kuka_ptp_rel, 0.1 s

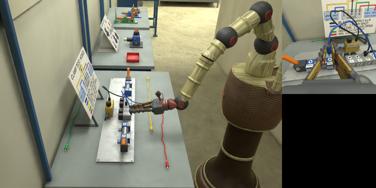R joints -36 32 76 43 -142 52 -17, 750 354 1017, 96 9 -25, 9 -100 -1, 14. Torso joints 420. Base. Camera 519 1502 1880, 13 -83 -54, -98 -18 3

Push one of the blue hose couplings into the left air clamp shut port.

PTP_REL {A1 0.46, A2 4.59, A3 -1.48, A4 -3.10, A5 -1.37, A6 1.94, A7 0.18}
GRIP(0.0)
